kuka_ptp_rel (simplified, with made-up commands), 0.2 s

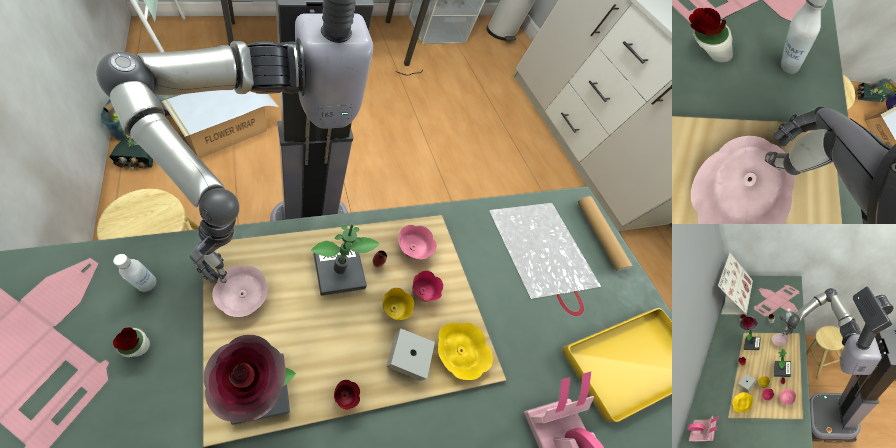R joints 133 70 33 115 78 73 -4, 464 -316 984, 54 22 -81, -46 -73 -50, 18, tips 13 24 105, 20 54 105, 5 55 105, -8 34 56. Torso joints 838. Base. Camera 761 -179 1713, -47 18 -86, 18 98 10

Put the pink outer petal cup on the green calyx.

PTP_REL {A1 -1.27, A2 -1.19, A3 0.07, A4 -0.77, A5 0.06, A6 -1.23, A7 0.57}
GRIP(17.7)
